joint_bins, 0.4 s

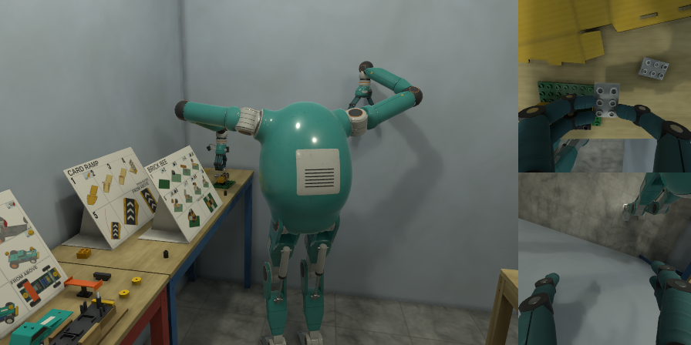R joints -53 108 98 107 -61 113 123, 294 -414 380, 0 1 -100, 0 100 1, 126, tips 0 -75 146, 12 74 147, -12 74 147. L joints 85 81 -87 111 -91 69 24, 430 319 64, 0 1 -100, 91 -42 0, 25, tips 0 23 130, 12 -19 131, -12 -19 131. Torso joints 466. Base. Camera -1527 498 568, 95 -19 -26, -19 -98 2

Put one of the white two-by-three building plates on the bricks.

129 128 129 128 128 129 128 255 128 128 128 128 128 128 128 128 128 129 157 118 172 117 120 144 21 128 128 128 128 128 128 128 128 128 127 128 128 128
